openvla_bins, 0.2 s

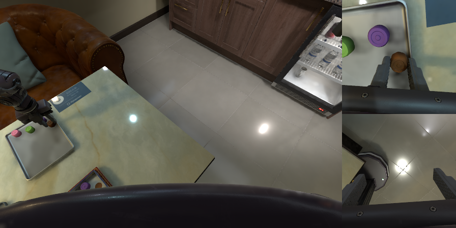R 427 -185 358, 0 51 86, 100 -2 1, 110. L -555 38 754, 0 51 86, 85 -45 27, 28. Base. Camera 696, 0 -52 -86

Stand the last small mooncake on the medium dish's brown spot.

128 128 128 128 128 128 255 127 124 121 128 128 128 62 128 128 128
